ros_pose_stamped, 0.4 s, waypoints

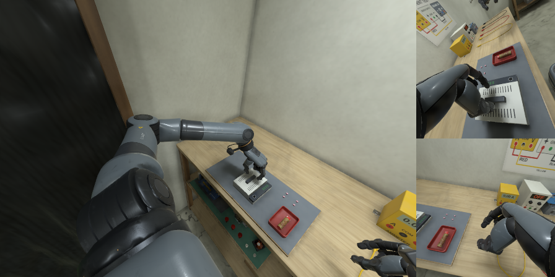R 481 -68 190, 0 47 -88, 98 -16 -9, 16, tips 17 24 123, 25 69 125, 6 44 75, -13 40 67. L 532 300 96, -2 -1 -100, -44 90 0, 21, tips 16 -20 123, 26 -72 125, 6 -43 70, -13 -41 62. Base. Camera 102 69 655, 47 62 -62, 80 -60 0
right_pose: {position: {x: 0.4812, y: -0.0683, z: 0.1899}, orientation: {x: -0.745, y: -0.621, z: -0.156, w: 0.188}}
right_gripper: {position: 0.0155}
right_thumb: {thumb_x: 0.0169, thumb_y: 0.0243, thumb_z: 0.1233}
right_index: {index_x: 0.0255, index_y: 0.0688, index_z: 0.1254}
right_middle: {middle_x: 0.0056, middle_y: 0.0438, middle_z: 0.0749}
right_ring: {ring_x: -0.0131, ring_y: 0.0402, ring_z: 0.0668}
left_pose: {position: {x: 0.5316, y: 0.2996, z: 0.0963}, orientation: {x: 0.226, y: -0.974, z: 0.005, w: 0.012}}
left_gripper: {position: 0.0210}
left_thumb: {thumb_x: 0.0158, thumb_y: -0.0201, thumb_z: 0.1234}
left_index: {index_x: 0.0258, index_y: -0.0718, index_z: 0.1248}
left_middle: {middle_x: 0.0056, middle_y: -0.0434, middle_z: 0.0699}
left_ring: {ring_x: -0.0132, ring_y: -0.0406, ring_z: 0.0618}
base: {forward: 0.0000, left: 0.0000, turn_left: 0.000}

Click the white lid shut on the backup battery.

right_pose: {position: {x: 0.4812, y: -0.0685, z: 0.1899}, orientation: {x: -0.745, y: -0.621, z: -0.156, w: 0.188}}
right_thumb: {thumb_x: 0.0163, thumb_y: 0.0240, thumb_z: 0.1234}
right_index: {index_x: 0.0254, index_y: 0.0694, index_z: 0.1252}
right_middle: {middle_x: 0.0056, middle_y: 0.0438, middle_z: 0.0750}
right_ring: {ring_x: -0.0132, ring_y: 0.0402, ring_z: 0.0671}
left_pose: {position: {x: 0.5366, y: 0.2629, z: 0.1452}, orientation: {x: 0.226, y: -0.974, z: 0.005, w: 0.013}}
left_gripper: {position: 0.0233}
left_thumb: {thumb_x: 0.0160, thumb_y: -0.0183, thumb_z: 0.1233}
left_index: {index_x: 0.0257, index_y: -0.0740, index_z: 0.1248}
left_middle: {middle_x: 0.0056, middle_y: -0.0440, middle_z: 0.0747}
left_ring: {ring_x: -0.0132, ring_y: -0.0403, ring_z: 0.0669}
base: {forward: 0.0000, left: 0.0000, turn_left: -0.001}
